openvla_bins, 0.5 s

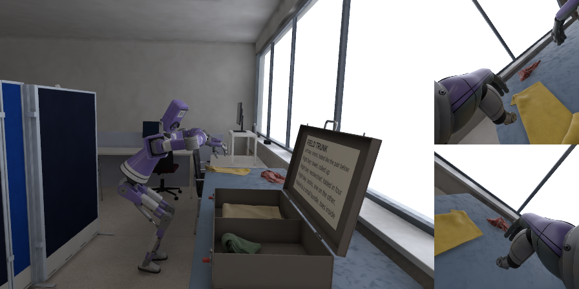R 30 88 2279, 31 94 11, 95 -31 -6, 49, tips 15 15 124, 21 79 125, 4 79 125, -13 80 122. L 33 55 2547, 37 93 -4, -86 36 38, 49, tips 15 -15 124, 21 -79 125, 4 -80 125, -12 -80 122. Base. Camera 543, 3 -99 -12

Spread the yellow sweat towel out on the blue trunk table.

128 128 128 128 128 128 131 128 128 128 128 128 128 128 128 128 128 128 128 128 128 128 128 128 128 131 128 128 128 128 128 128 128 128 128 128 128 128 182 137 128
